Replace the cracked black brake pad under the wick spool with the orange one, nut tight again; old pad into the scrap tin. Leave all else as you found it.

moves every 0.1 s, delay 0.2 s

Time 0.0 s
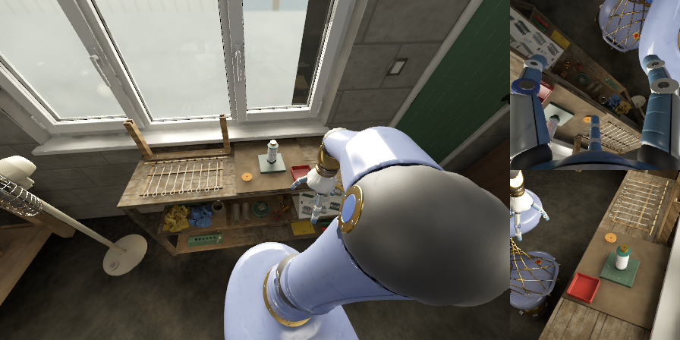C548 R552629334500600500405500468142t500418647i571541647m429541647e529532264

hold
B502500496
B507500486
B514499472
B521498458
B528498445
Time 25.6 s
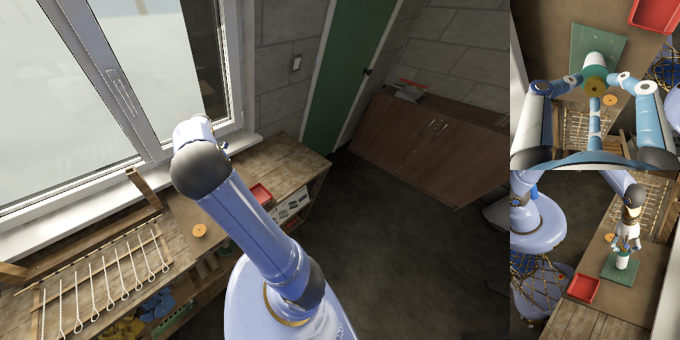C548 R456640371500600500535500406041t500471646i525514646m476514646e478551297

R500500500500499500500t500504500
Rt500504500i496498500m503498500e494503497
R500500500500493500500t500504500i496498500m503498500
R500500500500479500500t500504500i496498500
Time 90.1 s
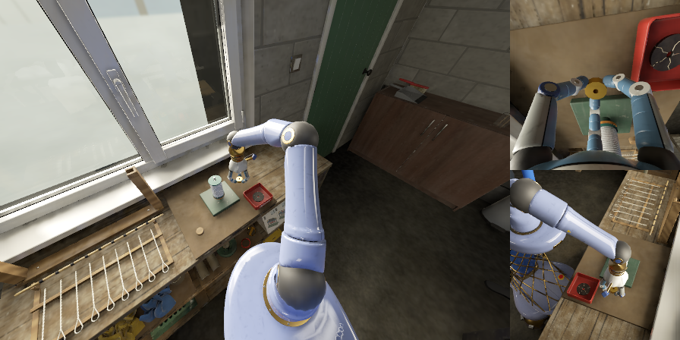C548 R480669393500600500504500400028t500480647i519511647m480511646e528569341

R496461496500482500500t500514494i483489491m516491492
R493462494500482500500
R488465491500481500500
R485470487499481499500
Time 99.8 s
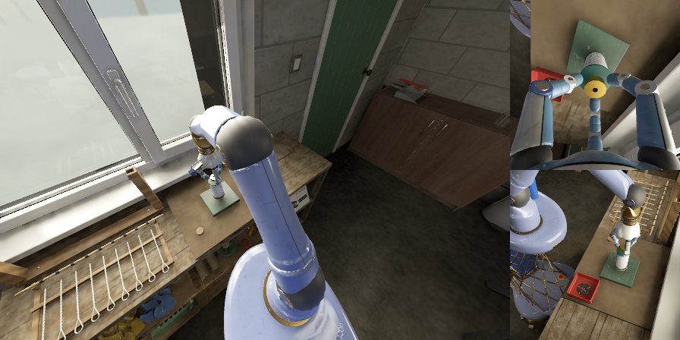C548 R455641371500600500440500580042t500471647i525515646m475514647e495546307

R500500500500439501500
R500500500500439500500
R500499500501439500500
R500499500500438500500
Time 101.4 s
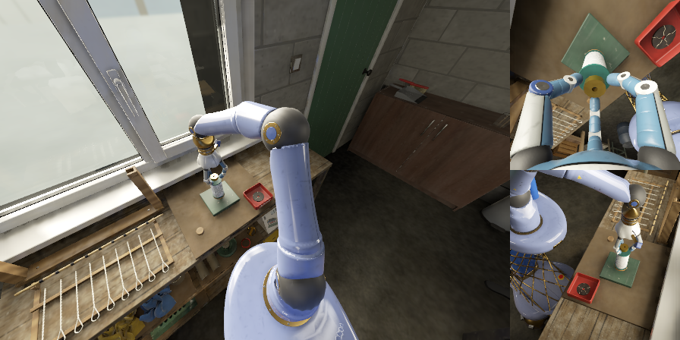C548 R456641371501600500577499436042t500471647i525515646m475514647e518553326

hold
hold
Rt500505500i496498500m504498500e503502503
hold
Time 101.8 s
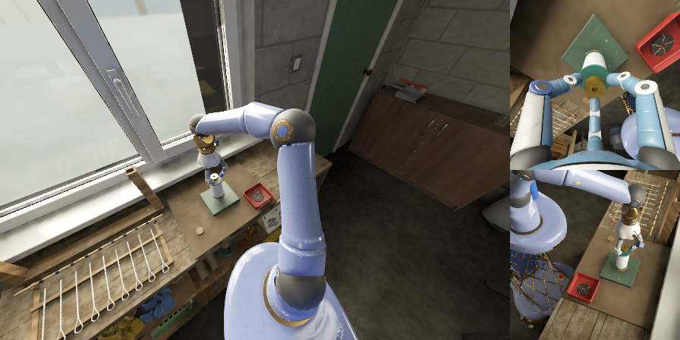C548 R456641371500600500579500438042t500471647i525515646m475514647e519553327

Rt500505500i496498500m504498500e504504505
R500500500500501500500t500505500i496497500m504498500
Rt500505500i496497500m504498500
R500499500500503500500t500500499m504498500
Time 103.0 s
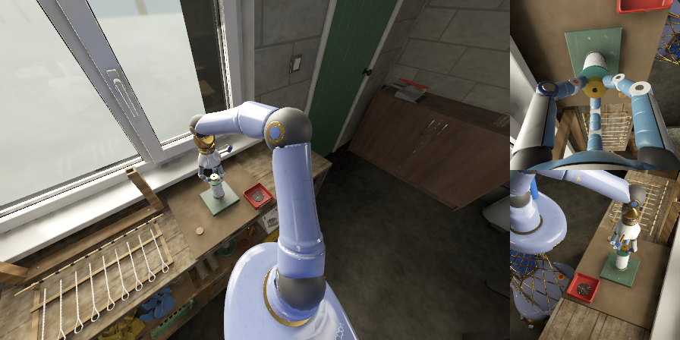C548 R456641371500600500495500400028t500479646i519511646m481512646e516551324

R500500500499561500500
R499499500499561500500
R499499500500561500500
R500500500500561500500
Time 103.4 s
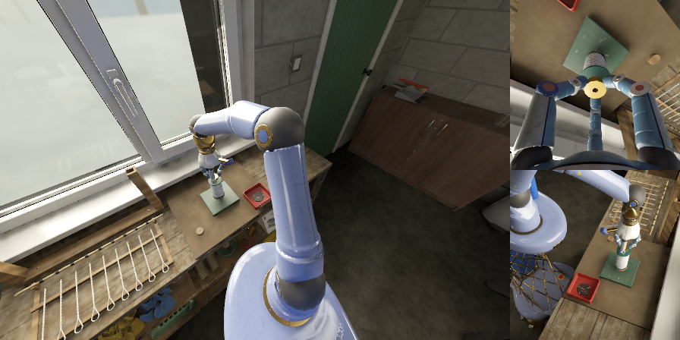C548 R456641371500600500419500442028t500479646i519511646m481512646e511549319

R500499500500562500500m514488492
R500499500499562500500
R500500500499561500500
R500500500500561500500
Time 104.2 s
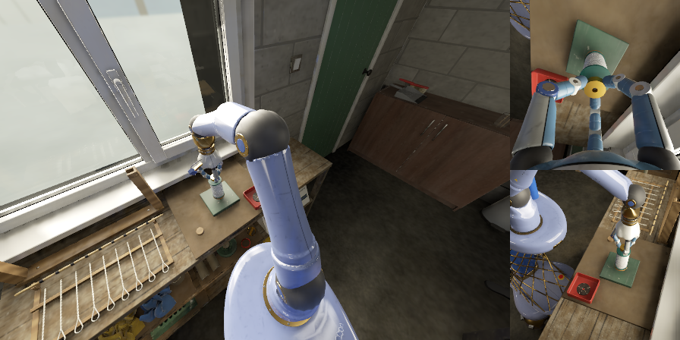C548 R455641371500600500461500592028t500478646i519511646m481511646e503546312

R500500500500561500500
R500499500500561499500
R501499500500561499500
R500500500500562500500
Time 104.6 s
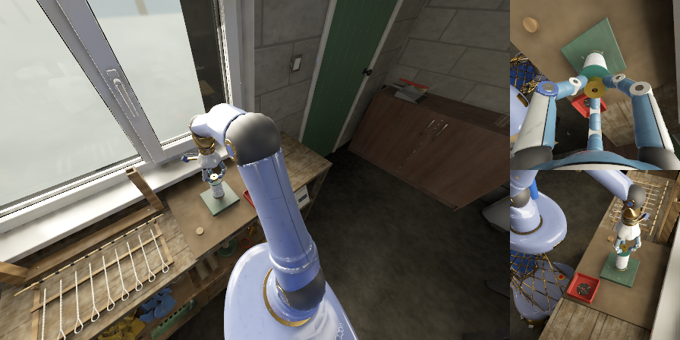C548 R455641371500600500547500588028t500478646i519511646m481511646e498546310

R500500500500562500500
R500500500500561500500
R500499500500561500500
R500499499500561500500
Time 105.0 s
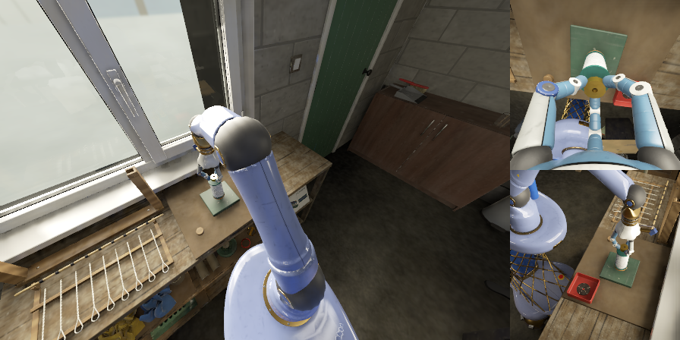C548 R455641371500600500598500518028t500478646i518511646m481511646e494547307

R500500499500561499500
R500500499499559499500
R500500499499549500500e487504493
R501502499499537500500e470511484
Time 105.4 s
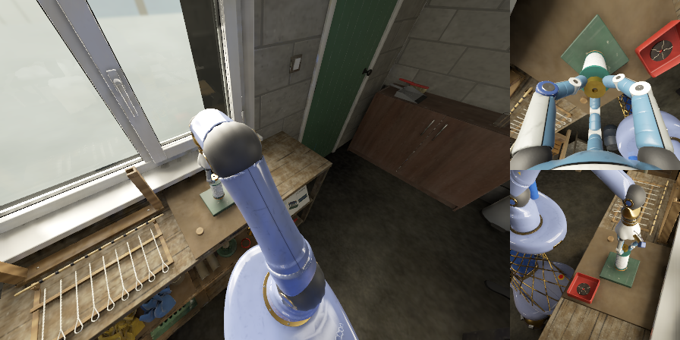C548 R456641371500600500576500435028t500478646i519511646m481511646e490547304

R500501500500525499500e462515479
R499500500501512499500
R499500500
R500500500500500500500
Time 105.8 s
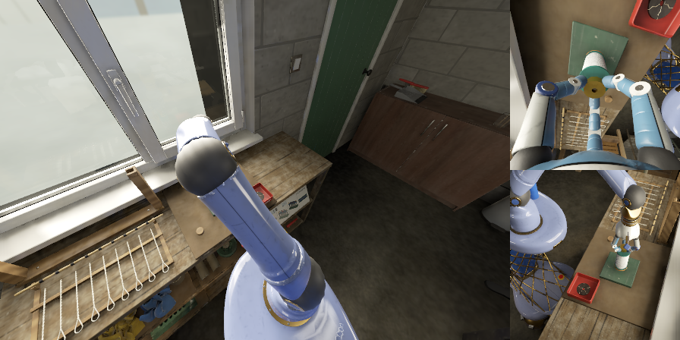C548 R456641371500600500536500407028t500478646i518511646m481511646e480551298

hold
Rt500507497i491496496m509494496e496502499
Rt500501500i499500500m501499500
R499500500500493500500t500499500i501500500m499500500e494504498
R500500500500478500500t500498500i501501500m499501500
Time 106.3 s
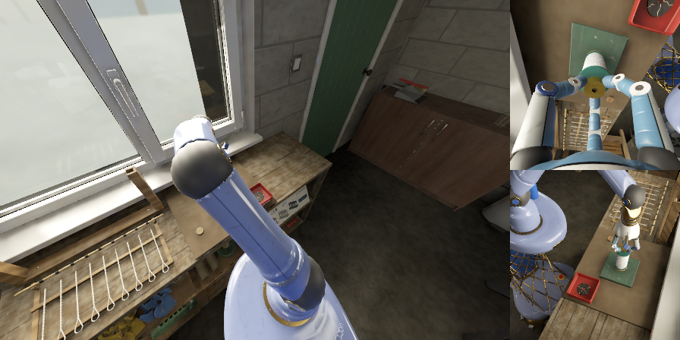C548 R456641371500600500536500407028t500478646i518511646m481511646e478552297

R500500500500462500500t500498500i501501500m498501500
R500500500500449500500t500497500i502501500m498502500
R500500500500442500500t500496500i503501500m497502500
R500499500501440500500t500497500
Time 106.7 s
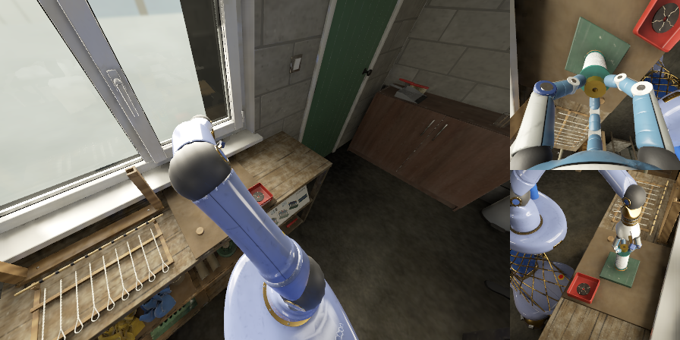C548 R456641371500600500569500427033t500475647i521513647m479512647e479551298

R501499500501439501500i502501500m498501500
R501499500500438501500t500499500i502501500
R500500500500438500500m499501500
R500500500500439500500
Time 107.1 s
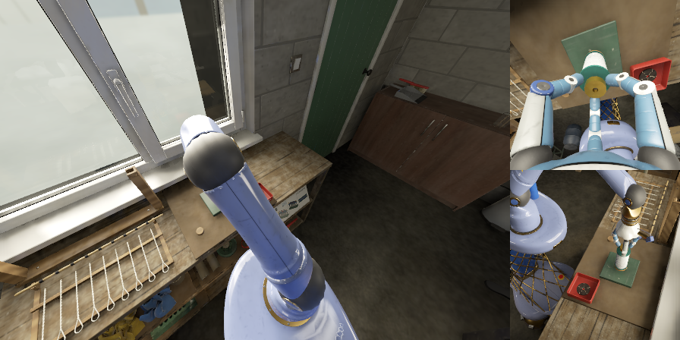C548 R455641371500600500600500495039t500472647i523514646m476514647e484549300

R500499500500439500500
R501499501500439501500
R500500500500439501500
R500500500500439500500
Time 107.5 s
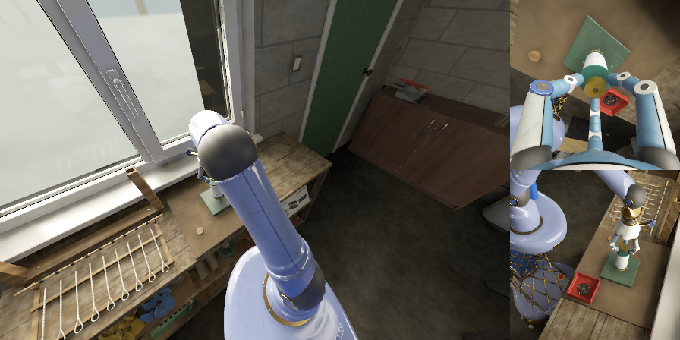C548 R455641371500600500566500575041t500471647i525514647m475514647e489547303

R500500500500439500500
R500500500500439500500
R500499500500439501500
R500499500500439500500
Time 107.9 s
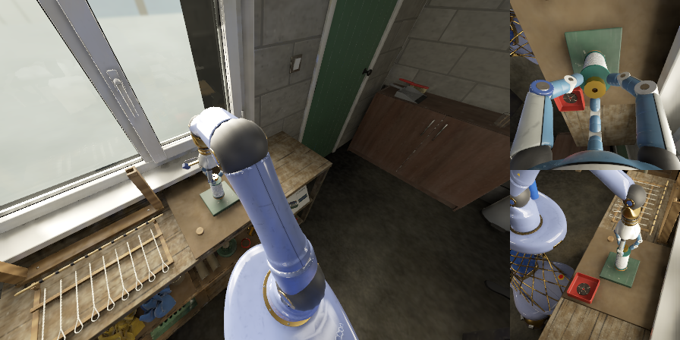C548 R455641371500600500483500598041t500471647i525514647m475514647e493547306

R501500500500438500500
R500500500500438500500
R500500500500439500500
R500500500500439500500
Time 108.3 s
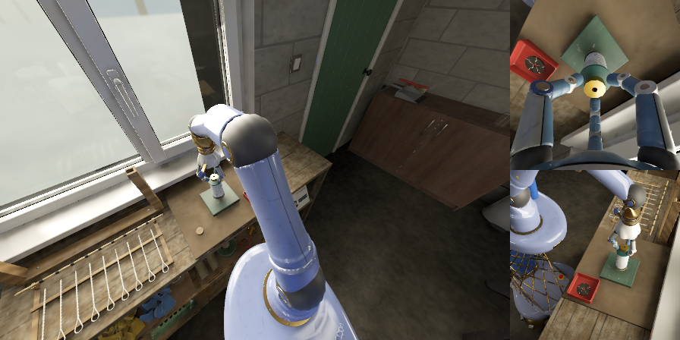C548 R455641371500600500412500548041t500471647i525514647m475514647e498546309

R500500500500439501500
R500500500500439501500
R501500500501439500500
R500500500501439500500
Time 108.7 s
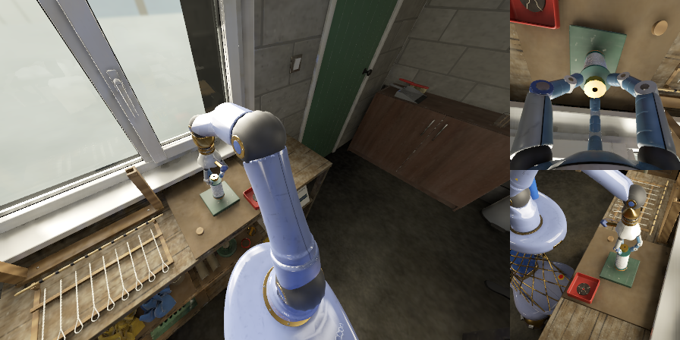C548 R455641371500600500408500461041t500471647i525514647m475514647e502546312

R500499500500439500500
R500499500500438500500e507501506
R500500500500438500500
R500500499500439501500
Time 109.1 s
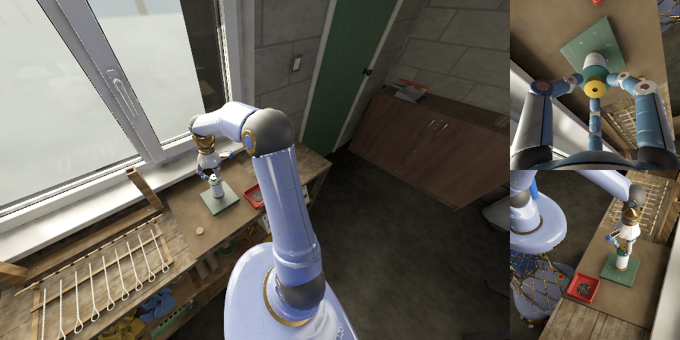C548 R455641371500600500472500404041t500471647i525514647m475514647e506547315

R501500500500445501500
R501501500500456500500e521509518
R500501499500466500500e535519532
R501499502501481501500e531518526
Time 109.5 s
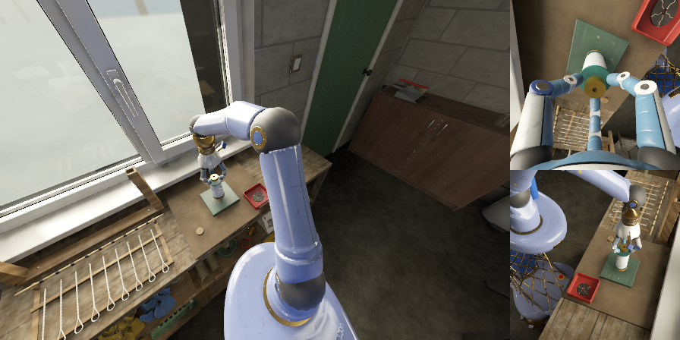C548 R456641371500600500555500417041t500471647i525514647m475514647e509548318

R500498502501493501500
R499499499500499500500
hold
Rt500502500i498499500m502499500
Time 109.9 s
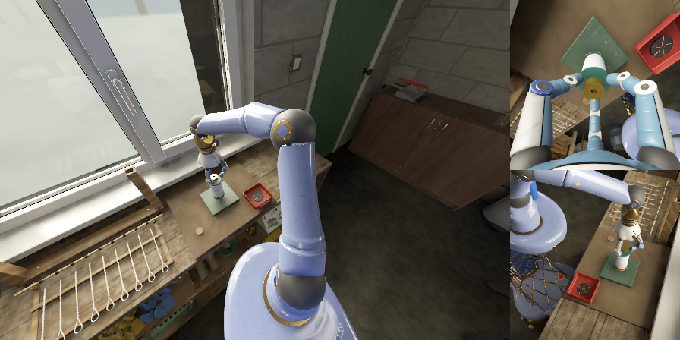C548 R455641371500600500579500439041t500471647i525514647m475514647e519554327

Rt500505500i496497500m504497500
Rt500505500m504497500e503502504
R500500500500501500500t500505500i496497500m504497500
R500500500t500505500i496498500m505497500e505504505
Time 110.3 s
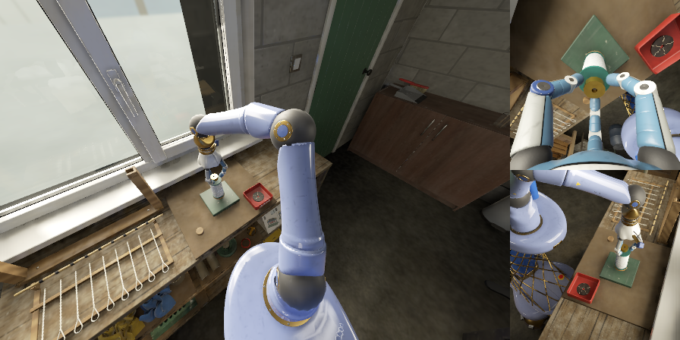C548 R456641371500600500579500438038t500473647i523514647m477514647e520554327

Rt500501500i496498500m501500500
R500500500500502500500t500501499i499500499m502499499
R500500500500514500500t500506497i493496496m507495496
R500500500500529500500t500511495i488493493m514492493
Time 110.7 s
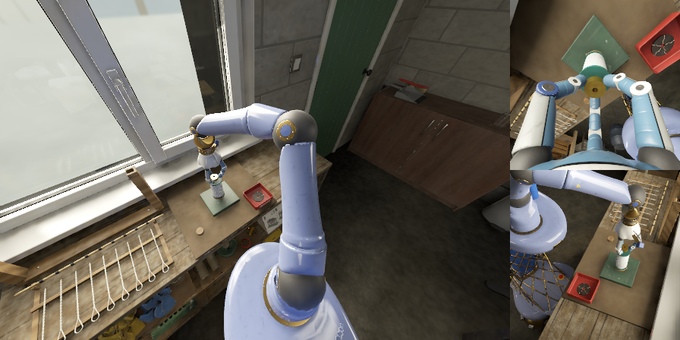C548 R455641371500600500578500438031t500477647i520511647m479512647e521555329

R500499500500544500500t500512495i485492493m515490493
R500499500499555500500t500512495i485492493m515490492
R500499499499560500500t500513495i484492493m516489492
R500499500500561500500
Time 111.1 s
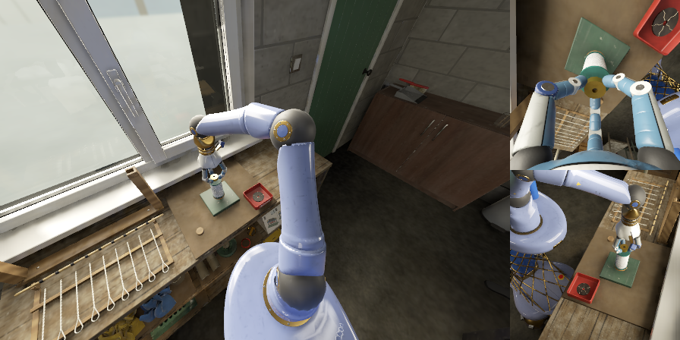C548 R455641371500600500549500413028t500478646i519510646m481512646e519553327

R500499500500561500500
R500499500500561500500i484492492
R500499500500561499500
R500499500499562499500
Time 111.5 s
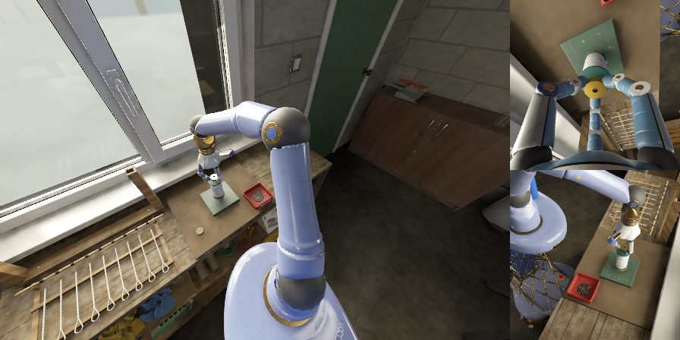C548 R456641371500600500464500407028t500479646i519510646m481512646e514550322

R500499500499562500500
R500499500500561500500
R500499500500561500500
R499499500500562500500
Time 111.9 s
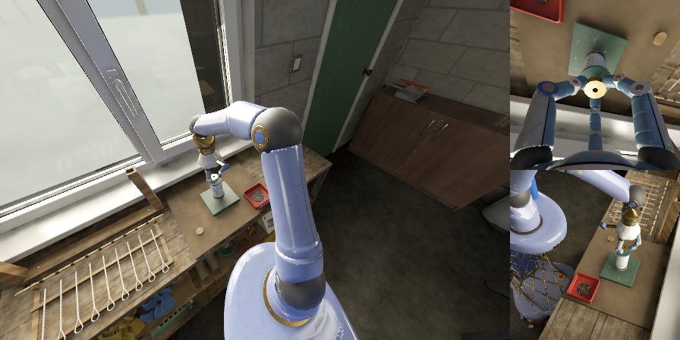C548 R456641371500600500405500470028t500479646i519510646m481512646e509548318

R500499500500562500500
R500499500500561500500
R500499500500561500500
R500499500499561500500
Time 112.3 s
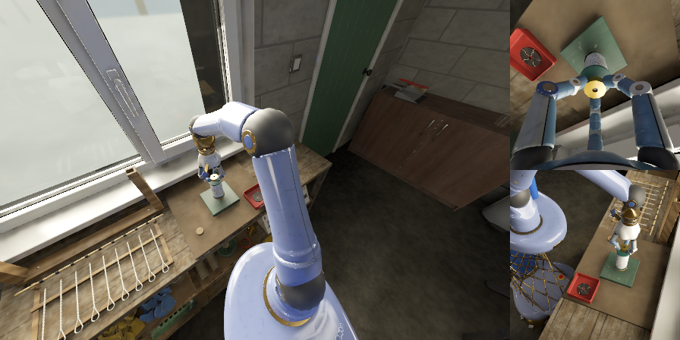C548 R455641371500600500417500556028t500478646i519510646m481511646e505547314

R500499500499561500500i483493492m515488492
R500499500500562500500
R500499500500562500500
R500499500500561500500
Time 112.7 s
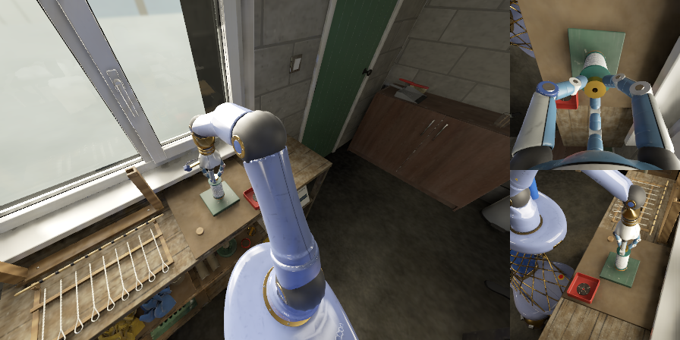C548 R455641371500600499491501600028t500478646i519510646m481511646e501546311

R501499500500561499500
R501499500500561499500
R500499500500562500500
R500499499500562500500
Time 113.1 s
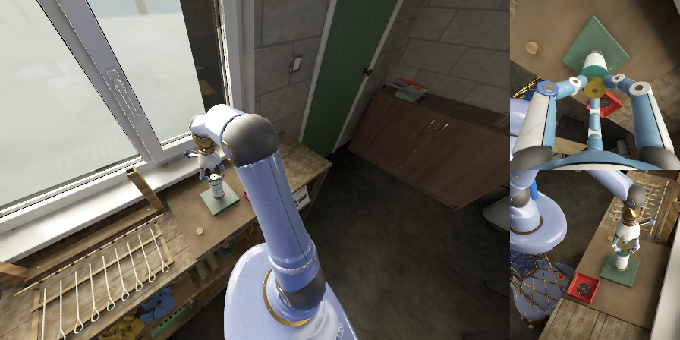C548 R455641371500600500572500569028t500478646i518511646m480511647e497546308

R500499499500561500500i485491492m516490491
R500499499500561500500
R500498499500561500500
R500498500499560499500
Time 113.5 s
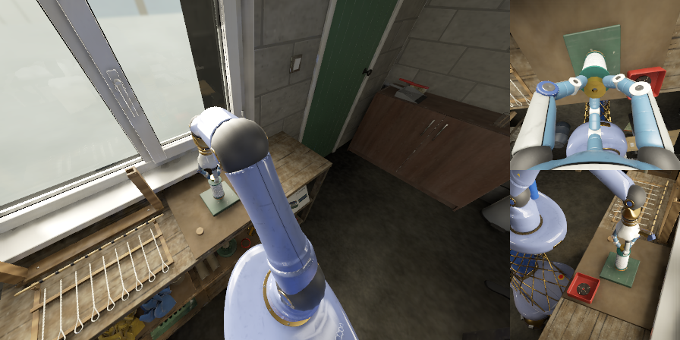C548 R455641371500600500599500487028t500479646i518511646m480511647e493547306

R500499499499550499500e487504493
R501501499499538499500e471510484
R500500499500527500500e461515478
R499499500501514500500
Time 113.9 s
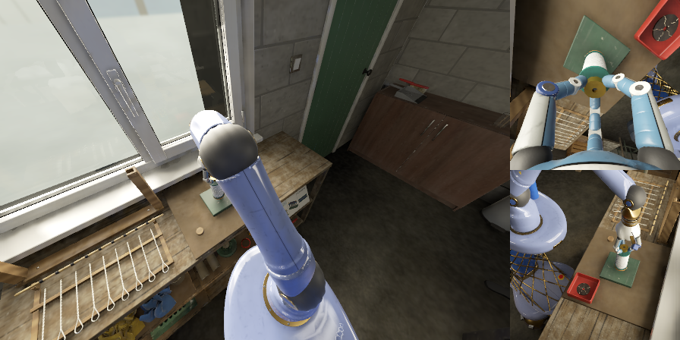C548 R456641371500600499557499418028t500478646i519510646m481511646e488548303

hold
R500499500
hold
hold
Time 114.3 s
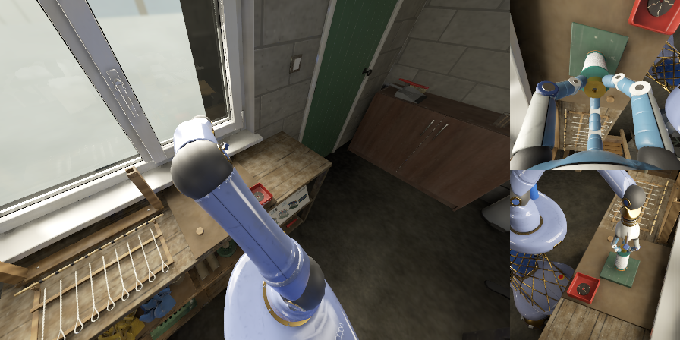C548 R455641371500600500535500406028t500478646i519510646m481511646e478551297

Rt500511495i486493493m513490493e496502498
R500499500500497500500t500505498i494497498m505496498
R500499500500484500500t500499500i501500500m500501500e496502499
R500499500500469500500i501500500m499501500
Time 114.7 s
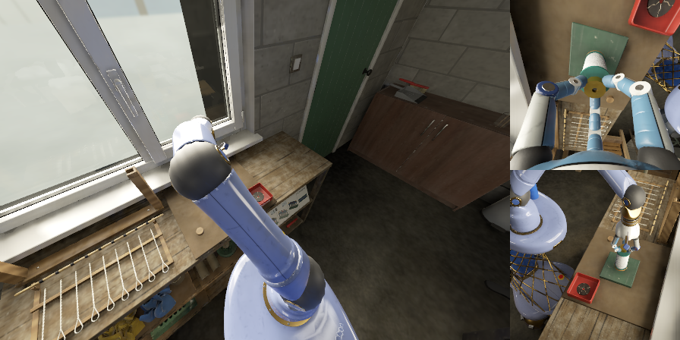C548 R456641371500600500536500407028t500478646i519510646m481511646e477552297

R500499500500454500500t500498500i502500500m499501500
R500500500500444500500t500498500i502500500m498501500
R500500500500440500500t500495500i503501500m496502500
R500499500500439500500i504502500m496502500
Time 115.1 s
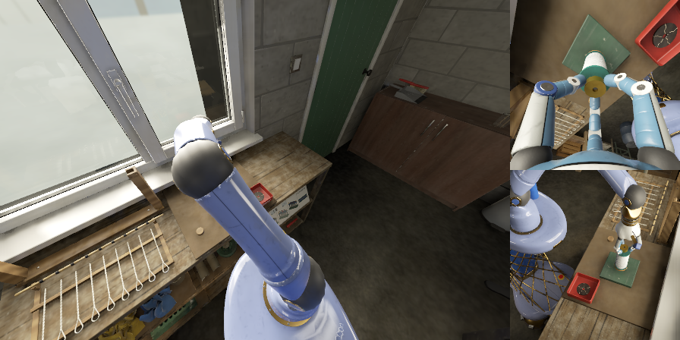C548 R455641371500600500577500436033t500476647i521512647m479512647e478551298

R500499500500439501500i503502500m497502500
R500500500500438501500m499501500
R500500500500438501500
R501499500500439501500
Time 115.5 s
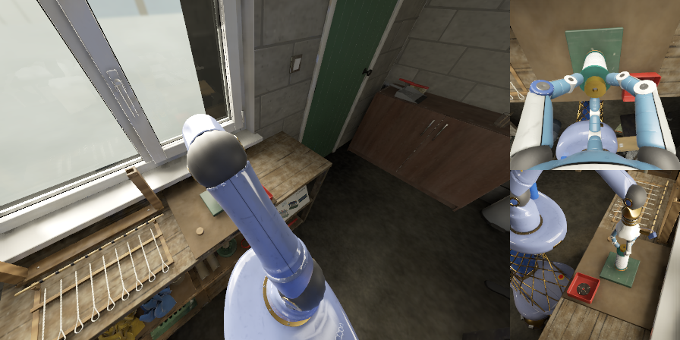C548 R455641371500600500595500531041t500471647i525514647m475514647e485548302

R501499500500439501500
R500499500501439500500
R500500500501439500500
R500500500500439500500
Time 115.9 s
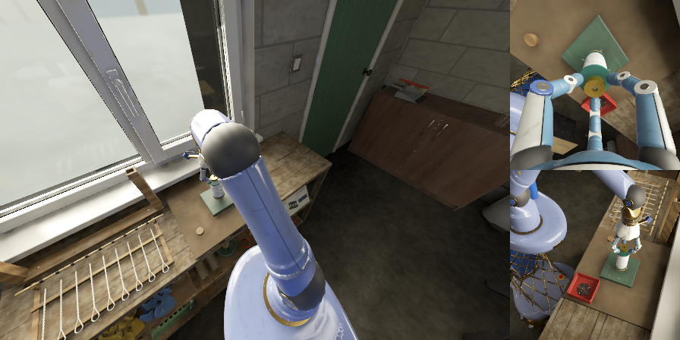C548 R456641371500600500545500589042t500471647i525514647m475514647e489547304

R501500500500439500500
R500500500500439500500
R500499500500439500500
R500500500500439500500
